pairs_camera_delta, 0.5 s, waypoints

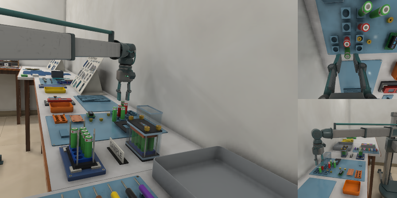R -127 -8 1018, -9 98 19, -87 1 -50, 32. Base. Camera 1086, 9 -98 -19

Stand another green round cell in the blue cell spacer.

position x=-2 y=+11 z=+3 rotation rx=-0.1 ry=+0.0 rz=-0.2 | base forward=+0 left=+0 turn_left=+0.0
